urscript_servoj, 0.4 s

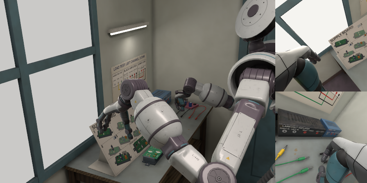R joints 32 34 -10 113 6 -96 56, 653 -390 96, -1 1 -100, 74 -67 -2, 4, tips 24 41 133, 26 76 135, 9 54 93. L joints 21 60 23 123 61 -89 18, 560 506 342, 0 0 -100, -100 0 0, 119, tips 21 14 152, 30 -130 154, 6 -130 154. Torso joints 495. Base. Camera -128 1399 905, 51 -80 -32, -85 -53 -3
servoj([0.5578, 0.5906, -0.1800, 1.9787, 0.1100, -1.6720, 0.9842]) # right
rq_move(246) # right
set_thumb([0.024, 0.041, 0.133]) # right
set_index([0.026, 0.076, 0.135]) # right
set_middle([0.009, 0.054, 0.093]) # right
servoj([0.3594, 1.0518, 0.4063, 2.1485, 1.0642, -1.5472, 0.3159]) # left
rq_move(0) # left
set_thumb([0.021, 0.014, 0.152]) # left
set_index([0.030, -0.130, 0.154]) # left
set_middle([0.006, -0.130, 0.154]) # left
set_torso([0.495])
set_base([0.000, 0.000, 0.0000])

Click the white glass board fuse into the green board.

servoj([0.6067, 0.6008, -0.0859, 1.8189, 0.0424, -1.7192, 1.0976]) # right
set_thumb([0.024, 0.040, 0.133]) # right
set_middle([0.009, 0.054, 0.092]) # right
servoj([0.3607, 1.0531, 0.4052, 2.1484, 1.0646, -1.5477, 0.3166]) # left
set_base([0.000, 0.000, 0.0001])
